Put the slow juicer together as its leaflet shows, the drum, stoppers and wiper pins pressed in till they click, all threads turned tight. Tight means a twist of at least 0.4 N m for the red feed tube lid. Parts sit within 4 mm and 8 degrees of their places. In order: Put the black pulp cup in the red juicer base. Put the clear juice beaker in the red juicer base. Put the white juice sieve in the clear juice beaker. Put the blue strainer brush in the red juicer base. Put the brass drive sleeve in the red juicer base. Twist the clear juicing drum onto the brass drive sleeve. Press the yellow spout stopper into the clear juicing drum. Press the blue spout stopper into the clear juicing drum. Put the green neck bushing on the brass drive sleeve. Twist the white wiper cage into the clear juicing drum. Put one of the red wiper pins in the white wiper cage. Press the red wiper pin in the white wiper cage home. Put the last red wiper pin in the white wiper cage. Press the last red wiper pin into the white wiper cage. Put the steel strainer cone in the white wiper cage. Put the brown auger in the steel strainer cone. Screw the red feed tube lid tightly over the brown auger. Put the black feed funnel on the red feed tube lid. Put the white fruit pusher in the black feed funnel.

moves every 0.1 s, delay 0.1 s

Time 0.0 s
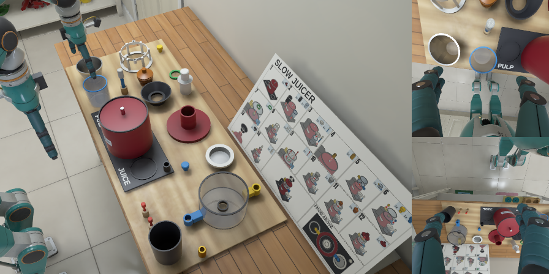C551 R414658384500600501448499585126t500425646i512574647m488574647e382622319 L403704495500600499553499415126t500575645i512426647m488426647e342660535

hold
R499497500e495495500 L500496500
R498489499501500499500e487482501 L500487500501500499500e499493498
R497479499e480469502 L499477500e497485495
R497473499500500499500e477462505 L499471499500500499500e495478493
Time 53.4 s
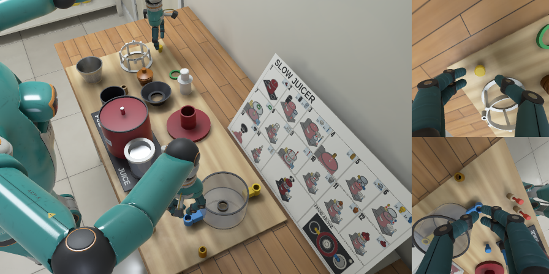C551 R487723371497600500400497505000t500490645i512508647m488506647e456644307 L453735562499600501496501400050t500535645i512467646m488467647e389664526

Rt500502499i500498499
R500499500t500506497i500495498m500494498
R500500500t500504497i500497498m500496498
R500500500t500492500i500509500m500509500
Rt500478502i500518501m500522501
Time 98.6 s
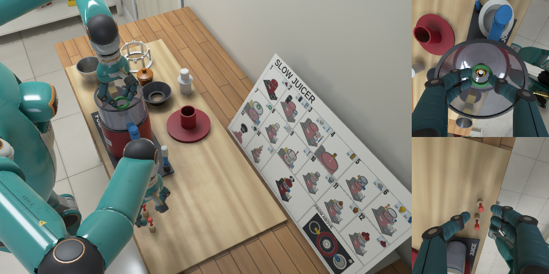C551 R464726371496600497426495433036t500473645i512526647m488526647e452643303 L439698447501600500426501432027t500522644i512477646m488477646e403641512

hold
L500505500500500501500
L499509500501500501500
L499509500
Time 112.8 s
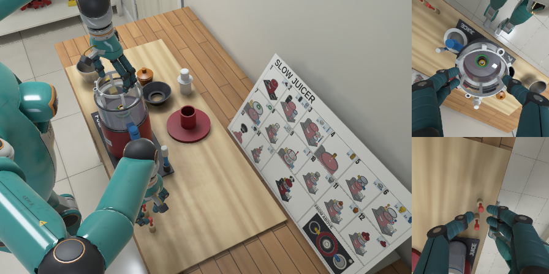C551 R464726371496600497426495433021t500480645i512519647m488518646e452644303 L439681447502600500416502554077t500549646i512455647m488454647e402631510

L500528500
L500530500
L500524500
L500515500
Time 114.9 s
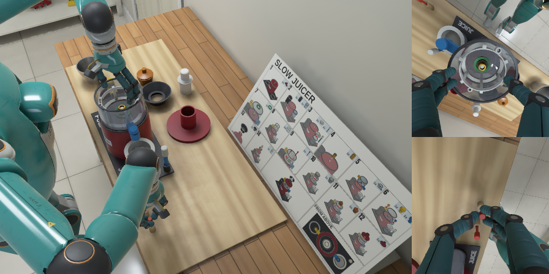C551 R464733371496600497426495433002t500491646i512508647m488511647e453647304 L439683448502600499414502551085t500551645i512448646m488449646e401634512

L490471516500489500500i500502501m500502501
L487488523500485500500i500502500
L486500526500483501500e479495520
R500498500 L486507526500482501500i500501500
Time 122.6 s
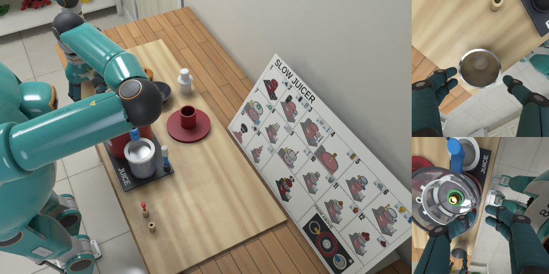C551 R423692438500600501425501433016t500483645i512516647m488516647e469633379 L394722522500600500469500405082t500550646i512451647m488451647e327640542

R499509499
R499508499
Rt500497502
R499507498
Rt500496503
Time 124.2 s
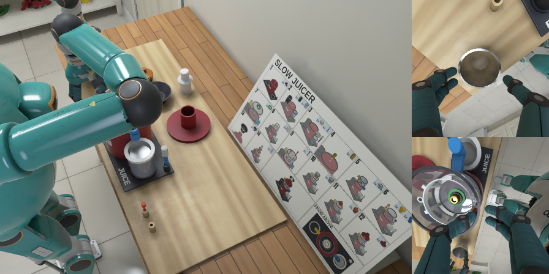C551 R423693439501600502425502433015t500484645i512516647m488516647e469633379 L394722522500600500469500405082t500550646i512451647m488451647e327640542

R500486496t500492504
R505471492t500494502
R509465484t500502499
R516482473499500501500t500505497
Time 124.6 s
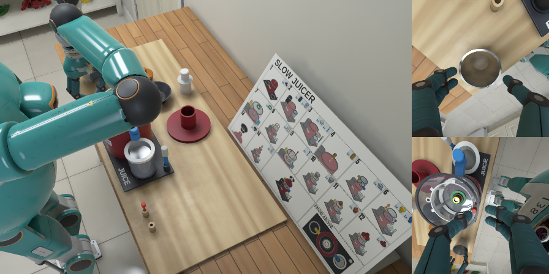C551 R425682435500600501425500433023t500477648i512516647m488516647e469628374 L394722522500600500469500405082t500550646i512451647m488451647e327639542

R523502464t500505497
R525516461499500501500
R525521461t500502499
R524523461499500501500t500501500e498513450
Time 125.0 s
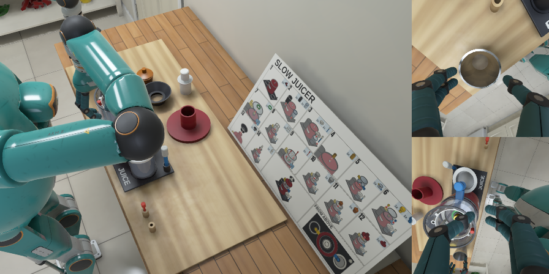C551 R435687418499600500425499433017t500482645i512516647m488516647e471633352 L394722522500600500469500405082t500550646i512451647m488451647e327640542

R524524461e493511449
R524524462498500500500
R524523462
R523524462499500501500
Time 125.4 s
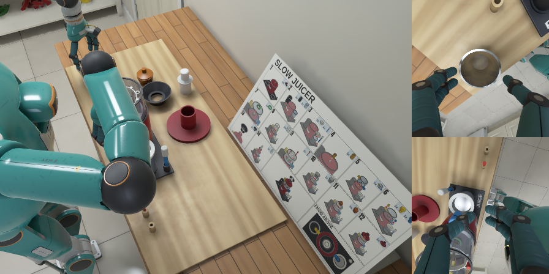C551 R446697401498600499426497433017t500483646i512516647m488516647e468638330 L394722522500600500469500405082t500550646i512451647m488451647e327639542

R523524463499500501500
R522528465
R519534469499500500500
R514539477
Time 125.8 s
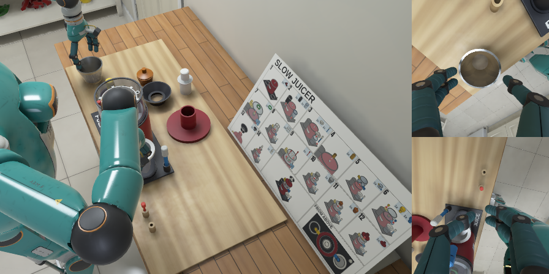C551 R456712385496600497426496433017t500483646i512516647m488516647e459642313 L394722522500600500469500405082t500550646i512451647m488451647e327640542

R510540485
R506534492
R501525498e502508502
R500514500
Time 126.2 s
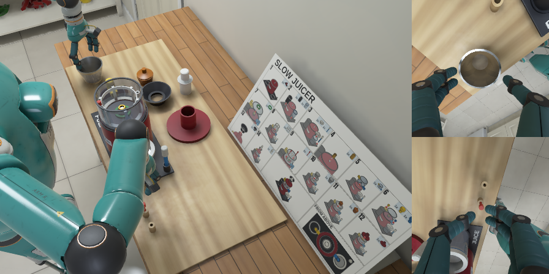C551 R458725382496600497426495433017t500483646i512516647m488516647e459647311 L394722522500600500469500405082t500550646i512451647m488451647e327640542

hold
hold
hold
hold
R499505500t500505500i500495500m500495500 Lt500509500i500491500m500491500
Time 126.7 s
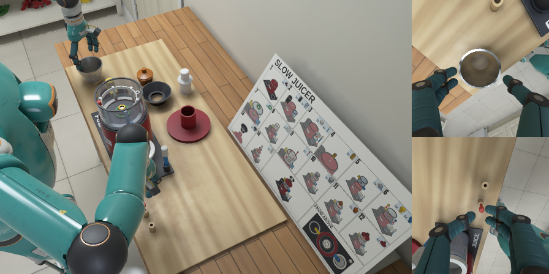C551 R458726382497600498426496433017t500483646i512516647m488516647e459647311 L394722522500600500469500405082t500550646i512451647m488451647e327640542

R499511500 Lt500511500i500490500m500490500
R500514500500501501500t500505500i500495500m500495500 Li500491500
R500514500t500505500i500495500m500495500
R500511500500500500500t500505500i500495500m500495500
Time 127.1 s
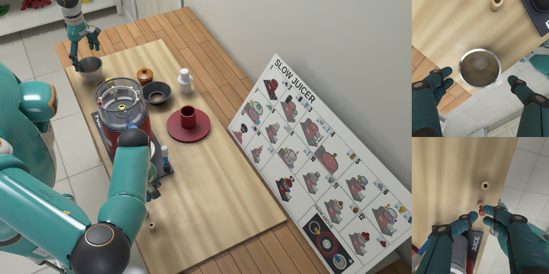C551 R458731382496600497425495434006t500488646i512511647m488511647e460650312 L394722522500600500469500405102t500560646i512441647m488441647e327640542

R500507501t500505500i500495500m500495500
Rt500500499i500495500m500499500
Rt500502499i500498499m500498499
R500501499
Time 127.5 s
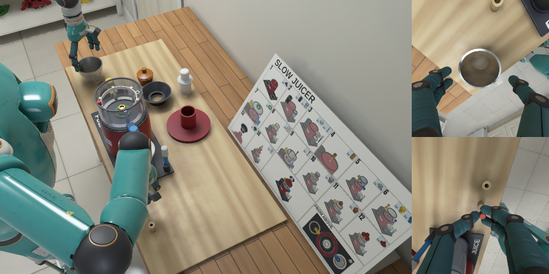C551 R458733382496600497425495434002t500490646i512508647m488508647e460651312 L394722522500600500469500405102t500561646i512441647m488441647e327640542

hold
hold
hold
hold
R500499500
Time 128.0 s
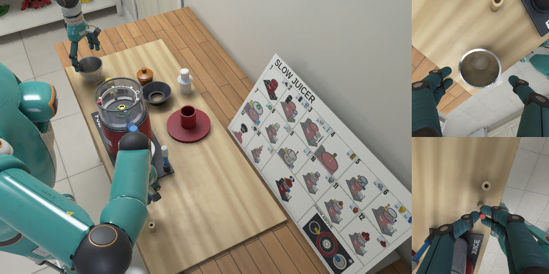C551 R458733382496600497425495434001t500490646i512508647m488508647e460651312 L394722522500600500469500405102t500561646i512441647m488441647e327640542

R500490500
R500478500
R499465500
R499457501
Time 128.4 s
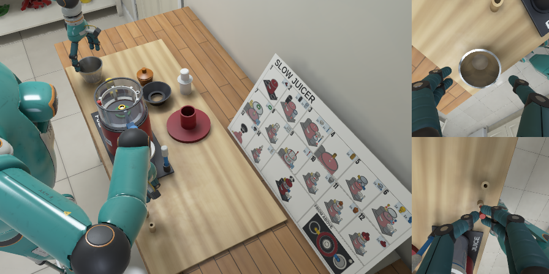C551 R458726382496600498425495434001t500490646i512508647m488509647e458647311 L394722522500600500469500405102t500561646i512441647m488441647e327640542

R499453505
R499454511
R498458520
R497462528e515488525
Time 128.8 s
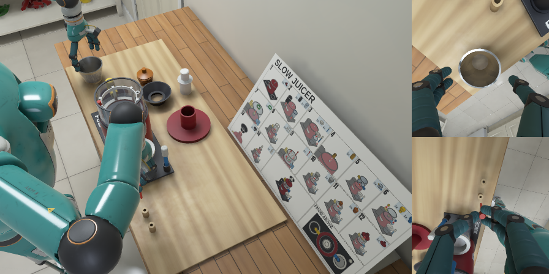C551 R458706385497600498425496434001t500490646i512509647m488509647e459640313 L394722522500600500469500405102t500561646i512441647m488441647e327640542

R497467535
R497472540
R497474542
R496475541
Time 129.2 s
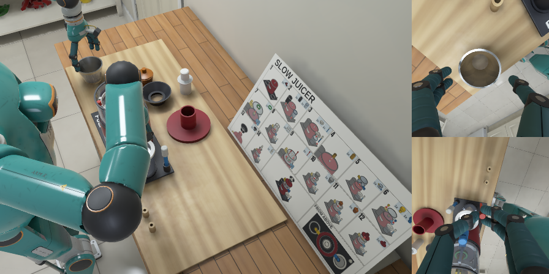C551 R456690404496600497425495434001t500490646i512509647m488509647e468636331 L394722522500600500469500405102t500561646i512441647m488441647e327640542

R496476541
R496476542
R496475542501500500500
R496475542
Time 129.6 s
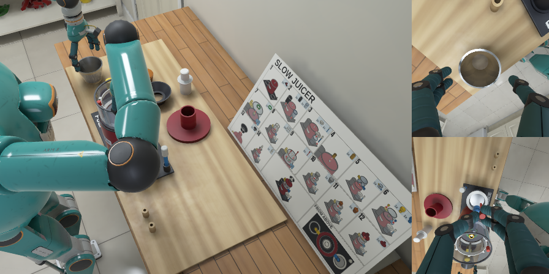C551 R454681420496600497425495434001t500490646i512508647m488509647e471632351 L394722522500600500469500405102t500561646i512441647m488441647e327640542

R496475541
R496476541
R496478543e491483542
R496483543e487477539
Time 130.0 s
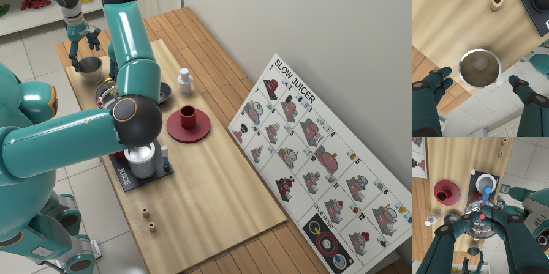C551 R453670438496600497425495434001t500490646i512508647m488509647e469626370 L394722522500600500469500405102t500561646i512441647m488441647e327640542

R496499538e489487533
R497516530e494503526
R499522517
R501521506
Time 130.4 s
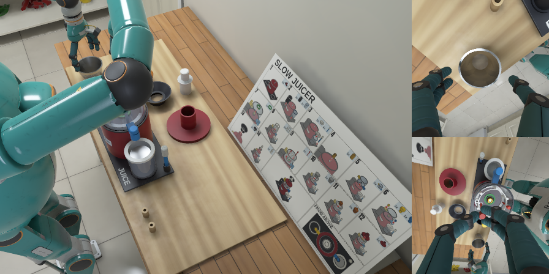C551 R451671453497600497425495434001t500490646i512508647m488509647e465624382 L394722522500600500469500405102t500561646i512441647m488441647e327639542

R501513500
R500504499
hold
R500500500500500501500
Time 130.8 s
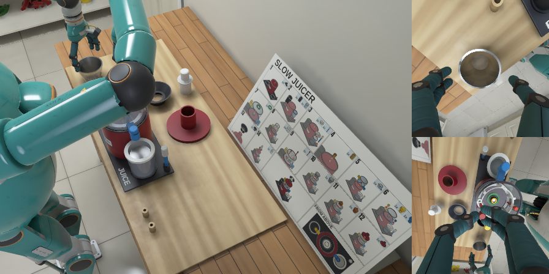C551 R451676454497600497425496434001t500490646i512508647m488509647e466626382 L394722522500600500469500405102t500561646i512441647m488441647e327640542

hold
hold
R500510501500500499500
R500519502
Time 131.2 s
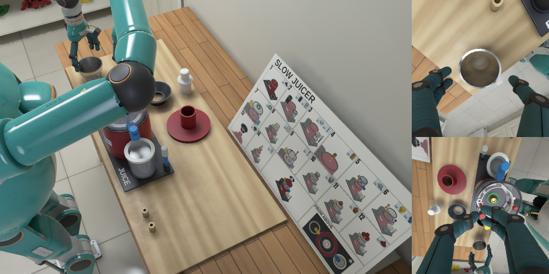C551 R451676454496600498425495434001t500490646i512508647m488509647e466627382 L394722522500600500469500405102t500561646i512441647m488441647e327640542

R500517501
R501508500
R500504500
R500504500
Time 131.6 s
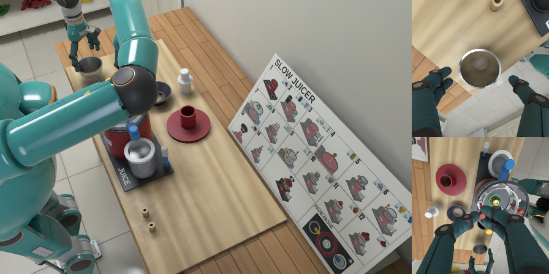C551 R451682454497600497425496434001t500490646i512508647m488509647e467629382 L394722522500600500469500405102t500561646i512441647m488441647e327640542

R500504500
R500503500
R500502500
hold
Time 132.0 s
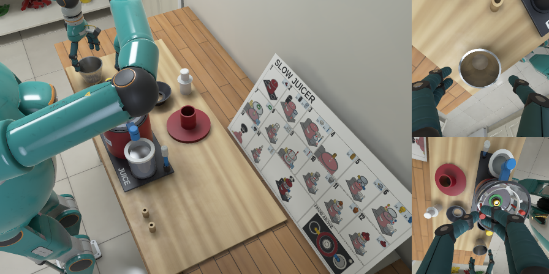C551 R451684454497600497425496434001t500490646i512508647m488509647e467630382 L394722522500600500469500405102t500561646i512441647m488441647e327640542

hold
R500505500
R500510500
R500513500
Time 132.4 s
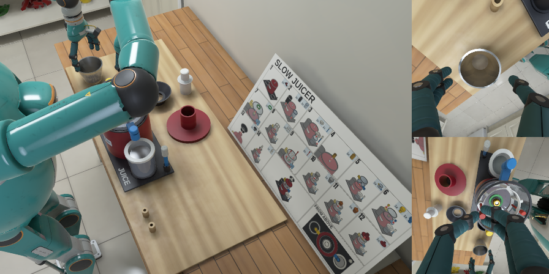C551 R451685454497600497425496434001t500490646i512508647m488509647e467631382 L394722522500600500469500405102t500561646i512441647m488441647e327640542

R500512500
R500509500
hold
R500501500
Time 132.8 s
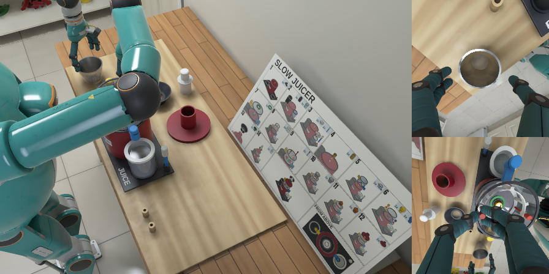C551 R451690454497600497425496434001t500490646i512508647m488509647e468633382 L394722522500600500469500405102t500561646i512441647m488441647e327640542

hold
hold
Rt500502499i500500499m500499499
Rt500498500i500503500m500503500
Rt500494500i500506500m500506500
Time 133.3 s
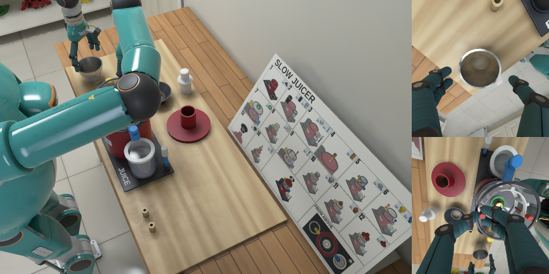C551 R451690454497600497425496434002t500490645i512509646m488509646e468633382 L394722522500600500469500405102t500561646i512441647m488441647e327640542

Rt500492500i500507500m500507500
Ri500507500m500507500
Ri500506500m500505500
Rt500499500m500504500
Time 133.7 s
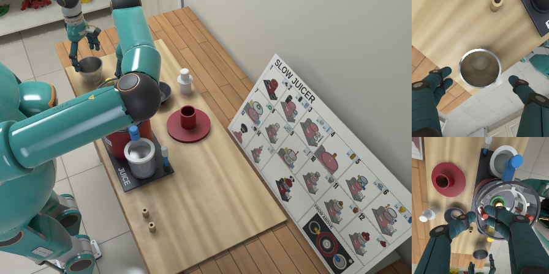C551 R451690454497600497425496434017t500483646i512517646m488517646e468633382 L394722522500600500469500405102t500561646i512441647m488441647e327640542

Ri500501500m500501500
Ri500499500m500499500
hold
hold
hold
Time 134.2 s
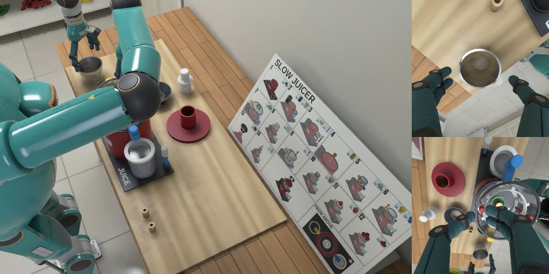C551 R451690454497600497425496434018t500482646i512517646m488517646e468633382 L394722522500600500469500405102t500561646i512441647m488441647e327640542

R496500496501500499500
R492500493502500498500
R491500491
R491501492501500499500
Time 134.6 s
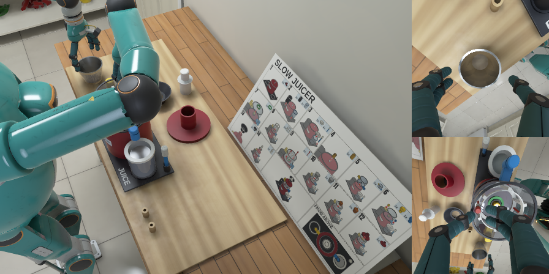C551 R449690452499600499425498434018t500482646i512517646m488517646e469632380 L394722522500600500469500405102t500561646i512441647m488441647e327640542

R494502495501500499500
R498504499
R501506500
R501508500
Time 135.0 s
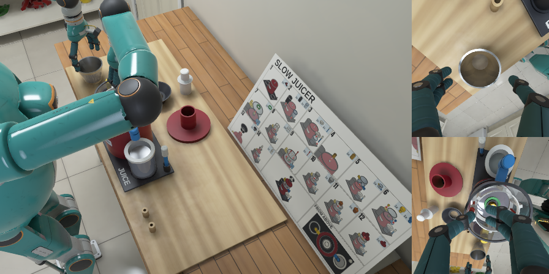C551 R447692450499600500425500434018t500482646i512517646m488517646e469633378 L394722522500600500469500405102t500561646i512441647m488441647e327640542

R500508500
R500510500
R499510500t500498501
Rt500497502
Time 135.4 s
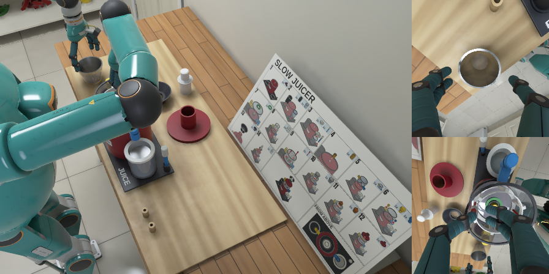C551 R448693451500600501425501434015t500485644i512517646m488517646e469633378 L394722522500600500469500405102t500561646i512441647m488441647e327640542

R499509499t500496502
Rt500495503
Rt500494503
hold
R499507499t500492504m500501500 L501500500t500495500i500503500m500503500
R499496498t500491504 L502504501501499500500t500494500i500504500m500504500
R501485497498499501500t500491504 L502509501i500504500
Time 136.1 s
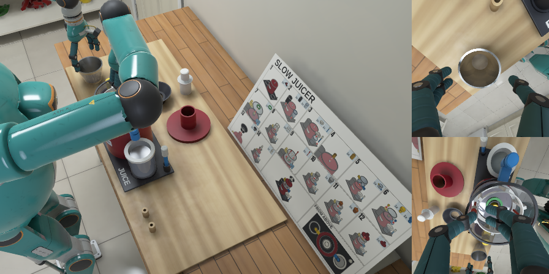C551 R447692451500600501425501434016t500483645i512517646m488517646e469633378 L394722522500600500469500405099t500559646i512442647m488442647e327640542

R512476490499494501500i500501500 L502511501i500504500m500504500e505502501
R524475480500489501500t500502499 L501512500i500504500m500504500e505502501
R533490472500485501500t500504498 L501510499t500499500i500504500m500504500
R538506469499483500500 L500507499t500498500i500505500m500504500
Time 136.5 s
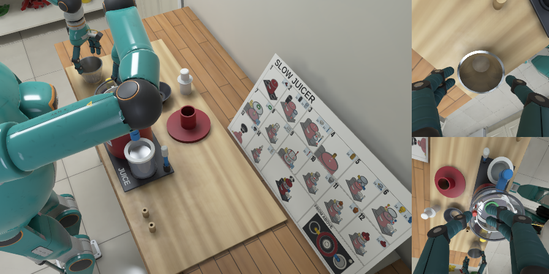C551 R455683445499600500433500425023t500478647i512518646m488518646e470631369 L395727522500600501470501405091t500555646i512447647m488447647e329642543

R539514468499482500500t500503499 Lt500497500i500505500m500504500
R539516469500482500500 Lt500497500i500505500m500504500
R538517469500482500500 Lt500501500i500501500m500499500
R539517468499482500500e500508471 L500501500t500495500i500504500m500504500
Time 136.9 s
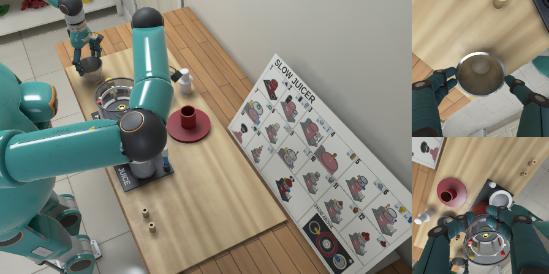C551 R472689431499600500456499410020t500481646i512518646m488518646e472637355 L395728522500600501470501405086t500553646i512450647m488450647e329642543

R538516468499483500500
R538517469500483500500 Lt500494500i500505500m500505500
R536521472500483500500 Lt500494500i500506500m500505500
R531524475500485500500 Lm500505500
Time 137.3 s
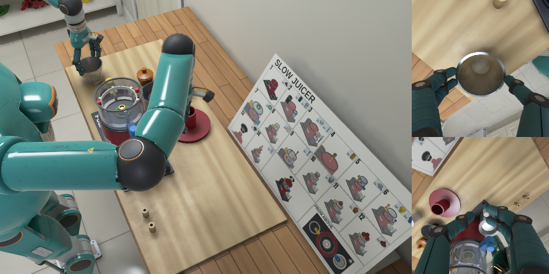C551 R491698416499600499484499401019t500481646i512518646m488518646e472641344 L395728522500600501470501405083t500552646i512451646m488451647e329642543

R521524483500490500500 Lt500494500m500505500
R512521491500495499500 L500500500t500493500i500505500m500506500
R505513496499498499500
Lt500494500i500505500m500505500
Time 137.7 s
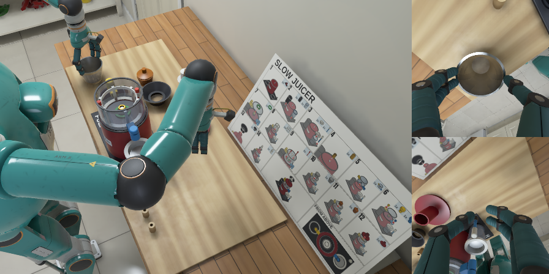C551 R497707410499600499494499400019t500481646i512518646m488518646e472645341 L395728522500600501470501405077t500549645i512454646m488454646e329642543

Lt500493500i500505500m500505500
Lt500493500i500506500m500506500
Lt500493500i500506500m500506500
L499501500t500494500i500506500m500506500
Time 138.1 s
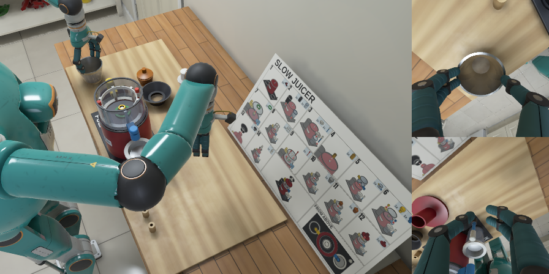C551 R498707410499600498494498400019t500481646i512518646m488518646e472645341 L395728522500600501470501405070t500544645i512457646m488456646e329642543

Lt500494500i500507500m500507500
Lt500493500i500507500m500507500
Lt500492500i500508500m500508500
Lt500491499
L499500500t500490499i500509499m500509499
L499499500
L500495500t500488499i500511499m500511499
L501485500
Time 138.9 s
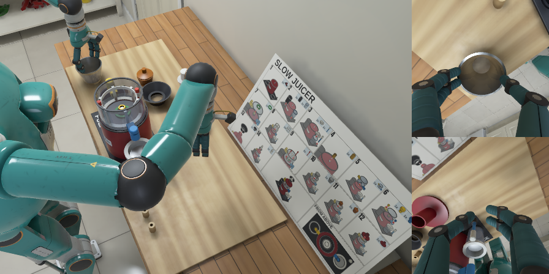C551 R498707411499600498494498400019t500481646i512518646m488518646e472645341 L395727522500600501470501405069t500544646i512458647m488457647e329641543

L500475500t500486499i500511499m500511499
L500464499
L502456497
L506453491
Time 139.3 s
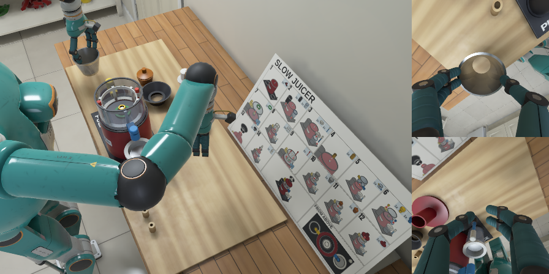C551 R498707411500600498494498400019t500481646i512518646m488518646e472645341 L395712522500600501470501405069t500544646i512458647m488457647e326636541

L510455484
L515461475
L518467469e530494501
L521472465e537493500
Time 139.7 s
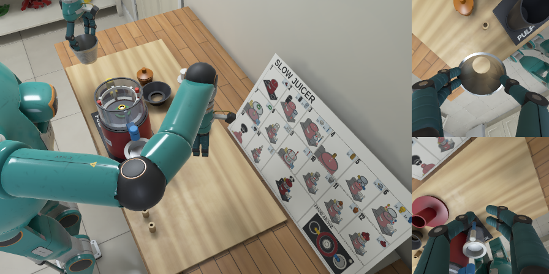C551 R498707411499600498494498400019t500481646i512518646m488518646e472645341 L401694511500600501470501405069t500544646i512458647m488457647e333633541

L522474463e541493498
L522476462e544493495
L522476462e544491492
L522476462e544490488
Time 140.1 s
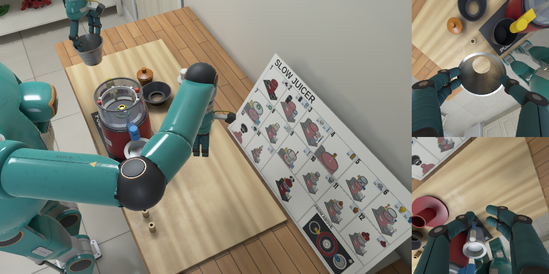C551 R498707411500600498494498400019t500481646i512518646m488518646e472645341 L411683495500600501470501405069t500544646i512458647m488457647e352629540

L522477462e544489485
L522475461e542486481
L521477462e541487478
L522475462e538485475
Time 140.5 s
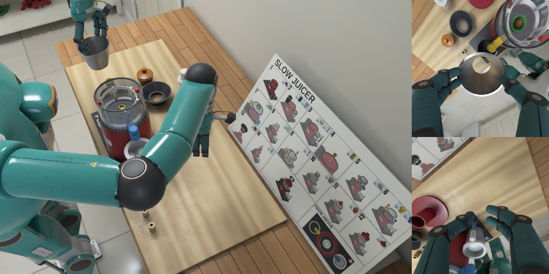C551 R498707410499600498494498400019t500481646i512518646m488518646e472645341 L421672478500600501470501405069t500544646i512458647m488457647e371623532

L522476462e536485472
L522477462500500500500e533485470
L522476462
L522482461
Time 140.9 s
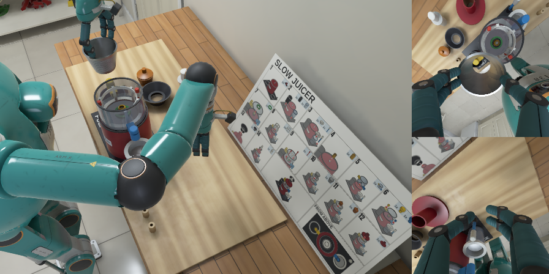C551 R498707410499600498494498400019t500481646i512518646m488518646e472645341 L432660459499600501470501405069t500544646i512458647m488457647e387616518

L522491461
L517513470
L511534481
L505544492
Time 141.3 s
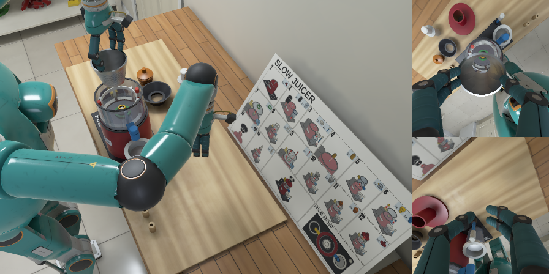C551 R498707410499600498494498400019t500481646i512518646m488518646e472645341 L439666448499600501470501405069t500544646i512458647m488457647e398618508

L501543498e506518505
L500536500e503514505
L500525500
L499512500
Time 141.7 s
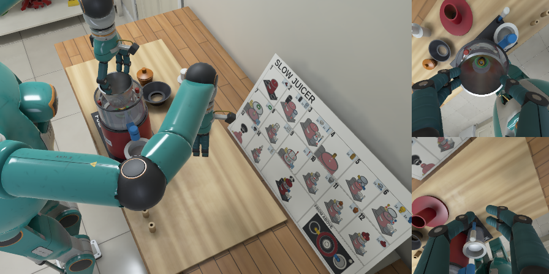C551 R498707411500600498494498400019t500481646i512518646m488518646e472645341 L439682447500600501470501405069t500544646i512458647m488457647e400625509

L499505501
hold
hold
hold
L500503500
